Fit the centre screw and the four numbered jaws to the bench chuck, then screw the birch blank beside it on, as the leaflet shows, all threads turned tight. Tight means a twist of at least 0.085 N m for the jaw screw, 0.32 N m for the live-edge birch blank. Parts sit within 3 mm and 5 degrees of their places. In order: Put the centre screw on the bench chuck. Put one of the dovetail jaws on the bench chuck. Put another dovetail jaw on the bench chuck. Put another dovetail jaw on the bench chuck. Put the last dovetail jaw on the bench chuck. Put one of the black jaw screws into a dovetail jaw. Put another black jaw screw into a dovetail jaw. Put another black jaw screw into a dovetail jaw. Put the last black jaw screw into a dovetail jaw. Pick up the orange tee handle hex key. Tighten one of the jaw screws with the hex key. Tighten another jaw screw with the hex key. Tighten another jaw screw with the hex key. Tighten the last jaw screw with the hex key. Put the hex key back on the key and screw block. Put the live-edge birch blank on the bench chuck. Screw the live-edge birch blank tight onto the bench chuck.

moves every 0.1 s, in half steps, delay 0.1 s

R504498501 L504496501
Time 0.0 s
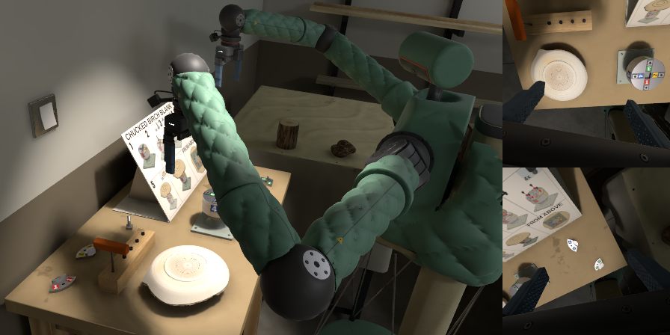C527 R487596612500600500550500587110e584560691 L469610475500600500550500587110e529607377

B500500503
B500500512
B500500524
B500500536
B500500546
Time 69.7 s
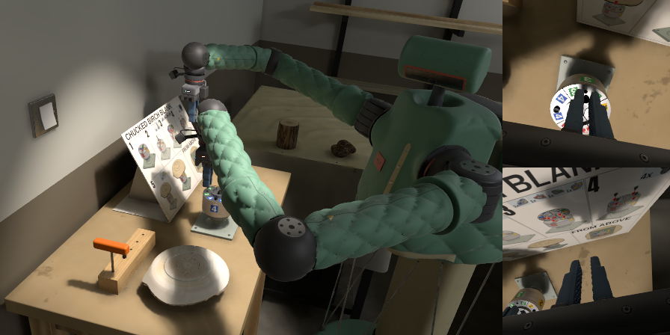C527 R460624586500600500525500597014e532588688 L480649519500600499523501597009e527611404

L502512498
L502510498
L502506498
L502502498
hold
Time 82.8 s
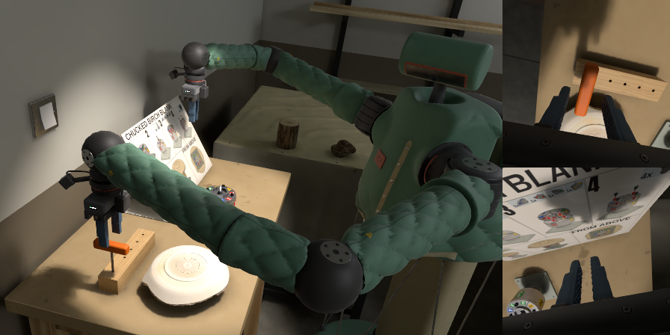C527 R460624586500600500524500597014e532586689 L431646445500600500523500597045e542607383

L502500498
L504506499
L504516499
L503530496
L503540496
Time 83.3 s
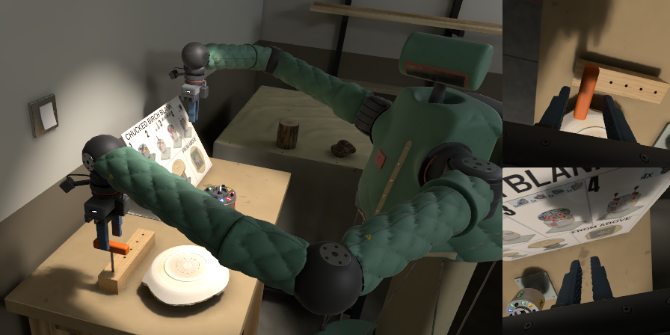C527 R460624586500600500524500597014e532586689 L431649445500600500522500597045e542608383

L502544498
L502542498
L504544499
L504542499
L502540498e489520514
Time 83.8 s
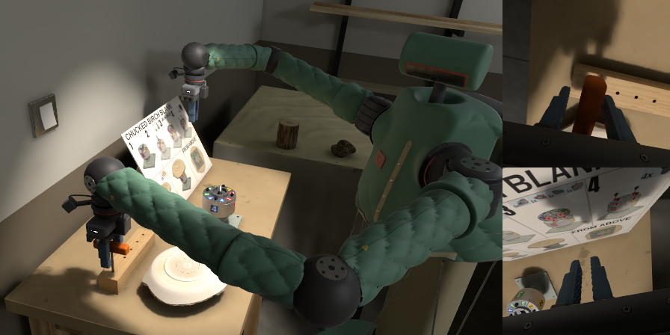C527 R460624586500600500524500597014e532586689 L431662445500600500522500597045e542614383

L502538498e489516514
L502526498
L502516498
L502504498
L502500498500500500460
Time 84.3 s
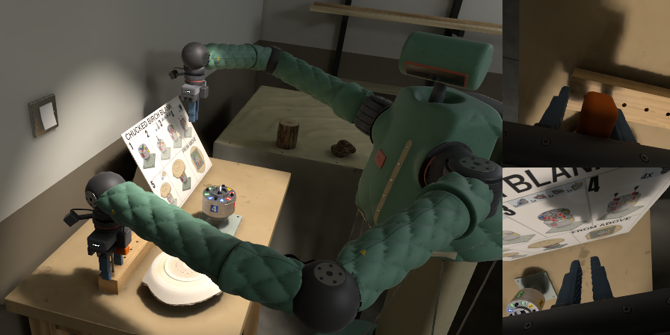C527 R460624586500600500524500597014e532586689 L431670444500600500522500597045e543618383

L502500498500500500460
L502500498500500500460
hold
L502500498500500500476
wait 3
L504494499
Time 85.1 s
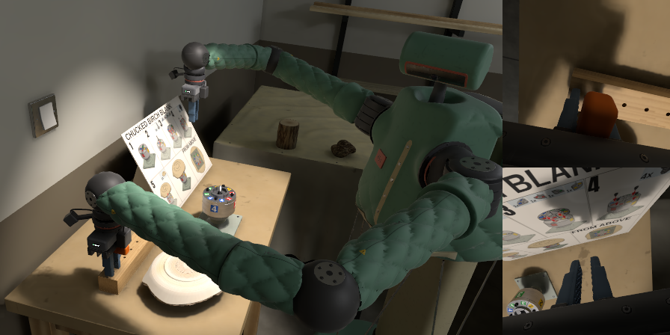C527 R460624586500600500524500597014e532586689 L431670444500600500522500597019e543618383

L504486499
L502470498
L502456498
L504448501500498500500
L507444505500496500500
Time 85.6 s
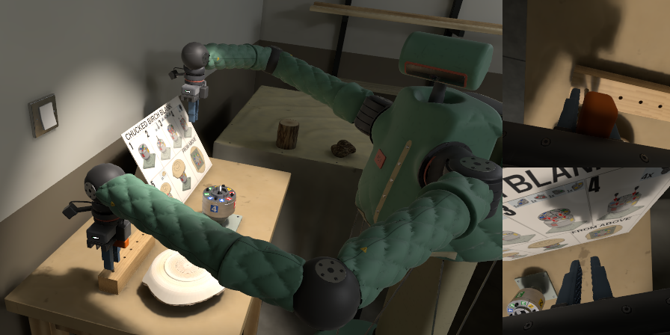C527 R460624586500600500524500597014e532586689 L431664444500600500522500598019e543616382

L517440517500488500500
L531440532502476500500e493478507
L550440551500462500500
L563440566500450500500
L573442580500442500500
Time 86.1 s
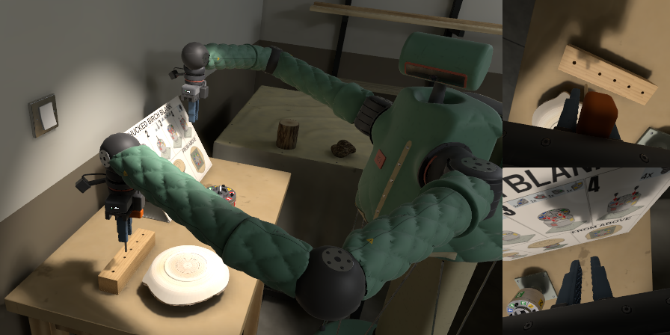C527 R460624586500600500525500597014e532586689 L439648454500600500499500600019e543609382

L579448583502438498500
L582454588502436498500e485490516
L582460588502434498500e482486521
L583462592500432500500e479490525
L585466592500432500500e477494528
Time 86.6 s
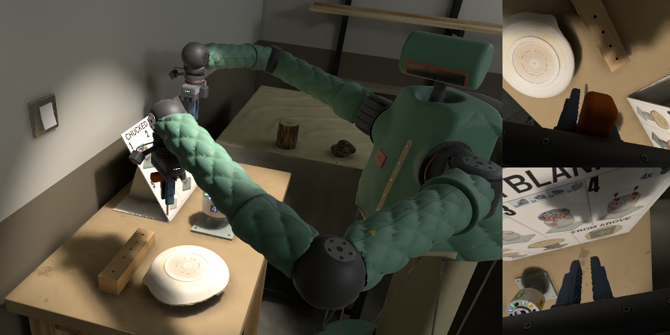C527 R460624586500600500524500597014e532586689 L460636477500600500442500582019e542605382

L585474592502432498500e474490534
L583482592502432498500e476470532
L576494585500438500500e478460531
L566504573502446500500e478474533
L550520551502460498500e481504525
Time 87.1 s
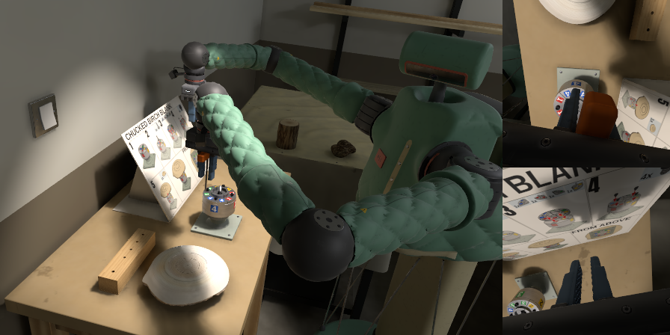C527 R460624586500600500524500597014e532586689 L482632501499600499406500534019e537596389

L531526530502476498500e487516516
L514524511500490500500
L506516503500496500500
L504506501
hold
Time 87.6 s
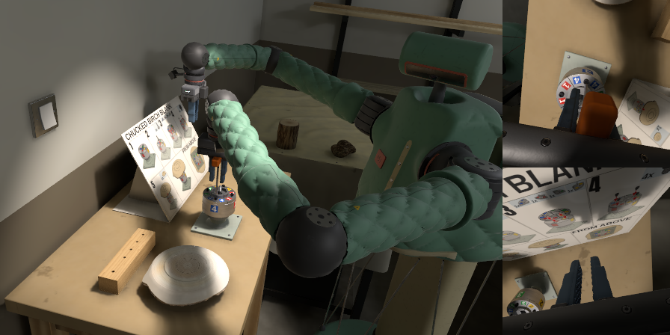C527 R460624586500600500524500597014e532586689 L487638508500600500402500518019e535597392

hold
hold
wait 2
L501498496
hold
L503498496
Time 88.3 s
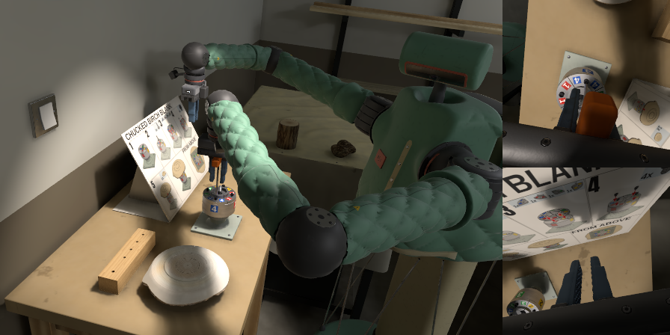C527 R460624586500600500524500597014e532586689 L487638507500600500402500518019e535598392

hold
hold
hold
L504504501
L504510501
L502512500
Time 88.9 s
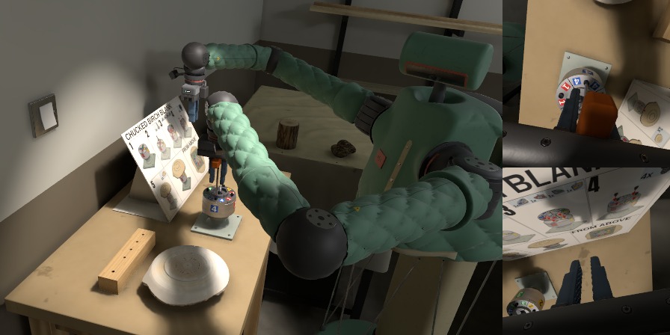C527 R460624586500600500524500597014e532586689 L487639508500600500402500518019e535598392

L502510498502504502500
L502504498502520502500
L502502498500540500500
L502500498500570500500
L502498500500596500500e495514505
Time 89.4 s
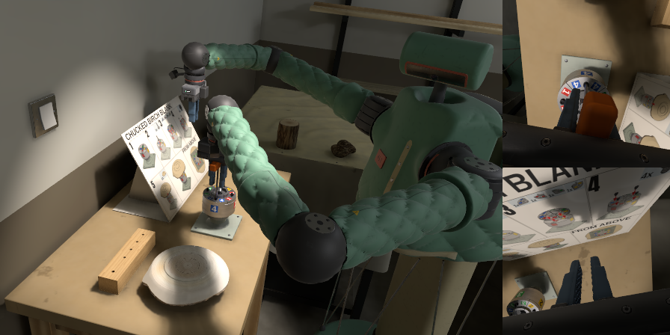C527 R460624586500600500524500597014e532586689 L487641507500600500408500540019e535600392

L504498499500606500500
L504498499500612500500
L504498499500612500500e495514507
L504498499500608500500
L504498499500608500500e495512507
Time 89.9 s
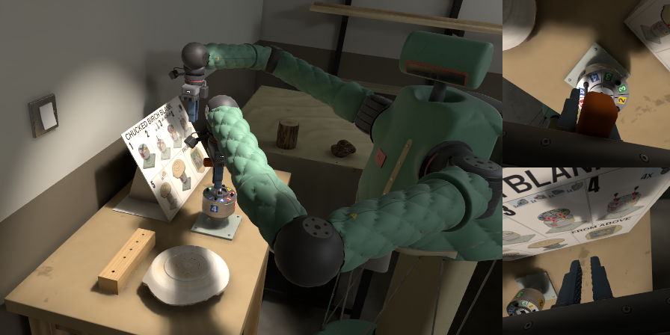C527 R460624586500600500524500597014e532586689 L487641508500600500486500599019e535602392

Re491508492 L504498499500608500500
L502498498500608500500e494512509
L502498498500608498500
L502498498500608500500e494508509
L504498499500608502500
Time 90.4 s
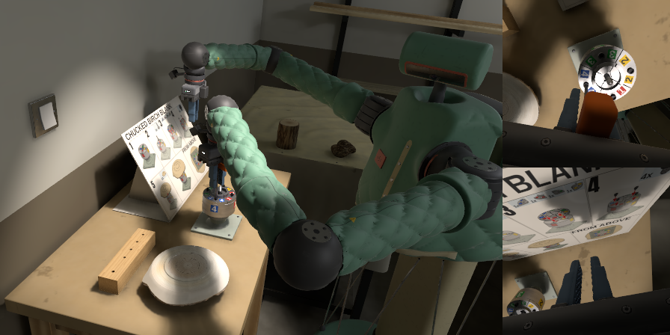C527 R460624586500600500525500597014e532586689 L487641508500600500579500562019e535604392

L504498499500608500500
L502498498500608500500e495510507
L502498498500608500500
L502498498500608500500
L502498498500610502500e495508505
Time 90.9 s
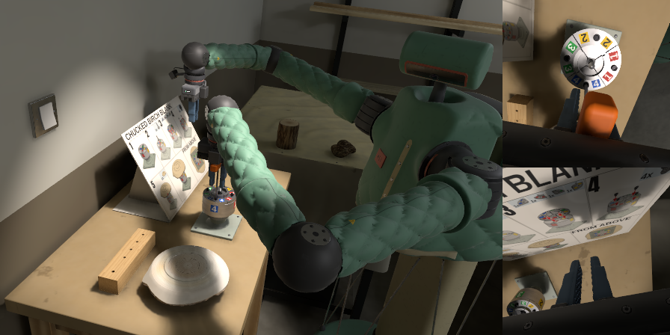C527 R460624586500600500524500597014e532586689 L487641508500600500593500464019e535606392

L502498498500610502500
L502498498500608500500
L502498498500610500500
L502498498500610502500e497506504
L502498498500610502500
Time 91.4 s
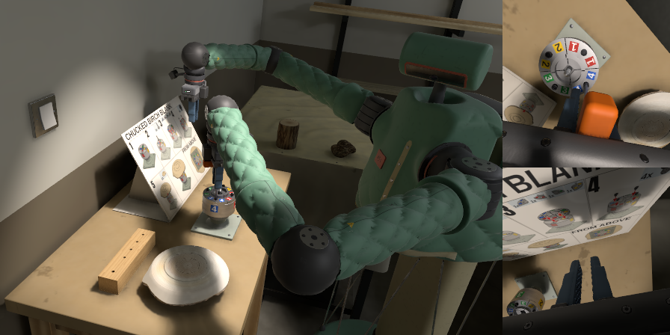C527 R460624586500600500524500597014e532586689 L487641508500600500515500401019e534607392

L502498498500608500500
L502498498500608500500
L502498498500608500500e497506504
L502496498500600500500
L502492498
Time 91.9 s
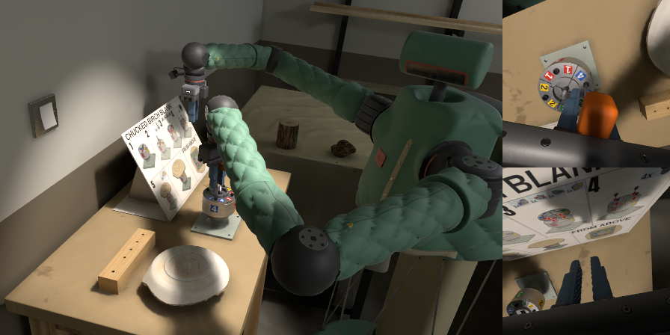C527 R460624586500600500524500597014e532586689 L487641507500600500423500436019e534608393

L502486498500494500500
L502482498502442500500
L504484499500410502500
L504488499500398500500e495490503
L502490500500396500500
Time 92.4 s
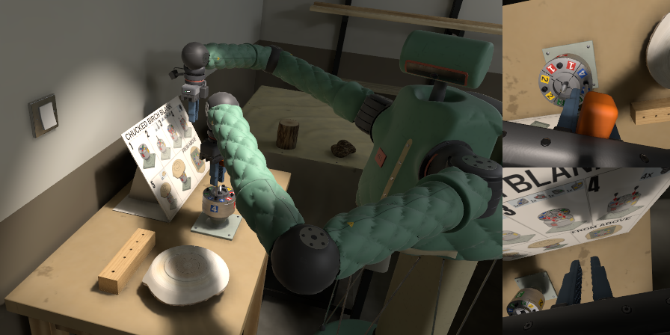C527 R460624586500600500524500597014e532585689 L487639507500600500450500413019e534607393

L502492498500396500500
L502490498500396500500
L502492498500396500500e497494504
L504494499500396500500e497492504
L504496499500396500500
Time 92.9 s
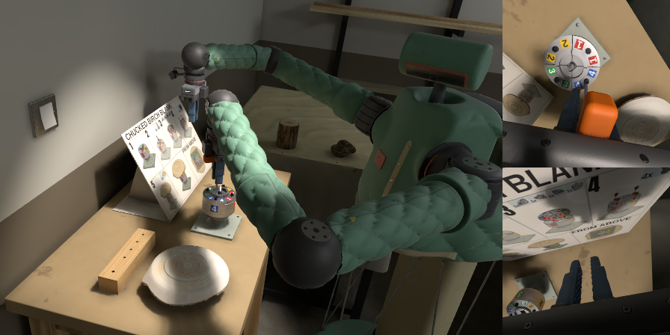C527 R460624586500600500524500597014e532586689 L487637508500600500546500411019e534604393

L502498498500396500500
L502500498500394500500e497498504
L502498498500396500500
L502496498502394500500
L502496498502394500500
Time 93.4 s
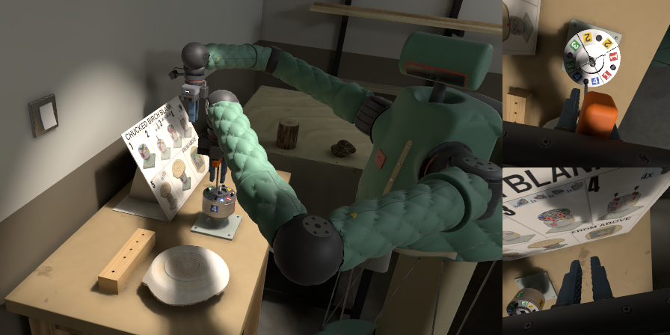C527 R460624586500600500524500597014e532586689 L487638508500600500600500491019e535602392

L502496498500396500500e497494504
L502496498500396500500
L504496499500394500500
L504498499500392500500e497496504
L502496498500394500500
